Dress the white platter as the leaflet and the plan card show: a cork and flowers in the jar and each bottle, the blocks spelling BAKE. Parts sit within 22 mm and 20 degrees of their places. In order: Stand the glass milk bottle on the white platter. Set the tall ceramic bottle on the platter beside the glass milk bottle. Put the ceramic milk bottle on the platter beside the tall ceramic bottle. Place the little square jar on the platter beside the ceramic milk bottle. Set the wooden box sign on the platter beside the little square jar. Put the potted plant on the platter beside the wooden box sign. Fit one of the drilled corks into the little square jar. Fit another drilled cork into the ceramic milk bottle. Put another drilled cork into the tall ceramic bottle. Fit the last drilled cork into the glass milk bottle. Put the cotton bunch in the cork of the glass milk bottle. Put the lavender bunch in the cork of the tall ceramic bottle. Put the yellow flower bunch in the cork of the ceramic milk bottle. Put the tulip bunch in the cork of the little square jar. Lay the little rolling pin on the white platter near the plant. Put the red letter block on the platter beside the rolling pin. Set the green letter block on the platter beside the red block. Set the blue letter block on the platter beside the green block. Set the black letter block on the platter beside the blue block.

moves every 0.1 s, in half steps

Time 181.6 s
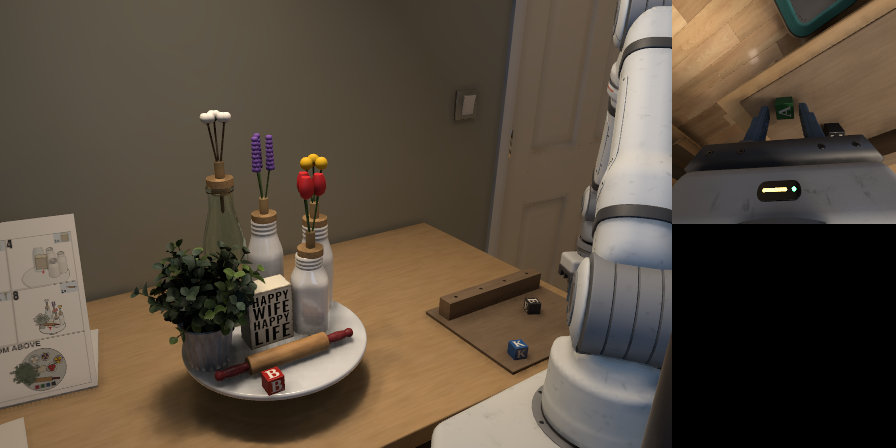C521 R625637477500600500400500491042e609497437

R500526500
hold
R500502500
hold
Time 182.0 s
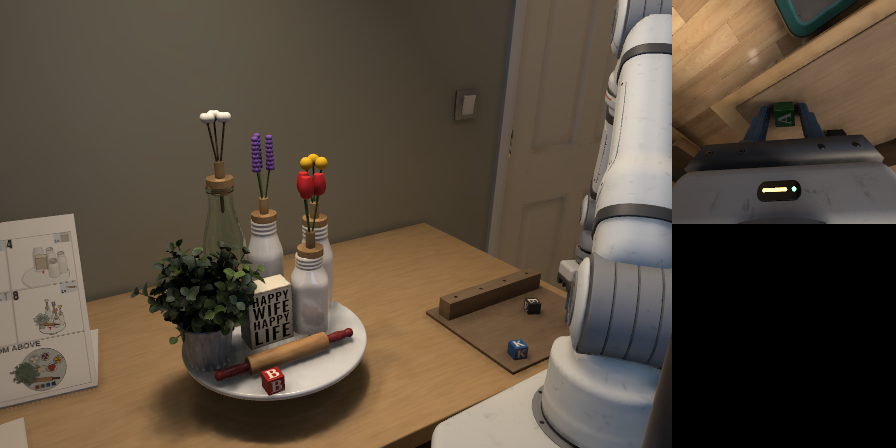C521 R625641477500600500400500491042e610499439

hold
R500500500500500500474
hold
hold
hold
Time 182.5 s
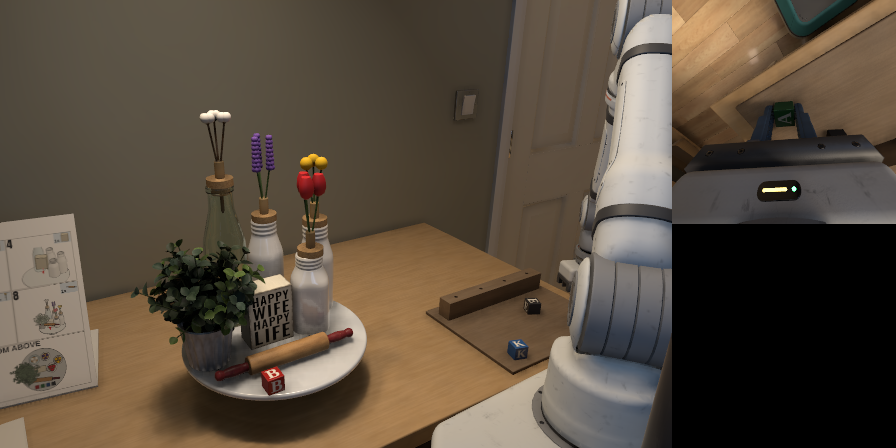C521 R625641477500600500400500491026e610499439

hold
hold
R500488500
R500468500
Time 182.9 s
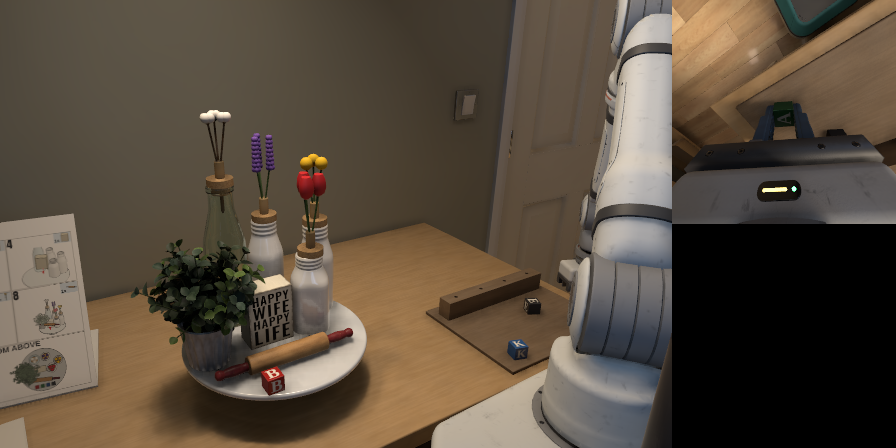C521 R625640477500600500400500491025e610499438

R489448496500492500500
R473436490498480501500
R452432482496472500500
R430434473496466500500
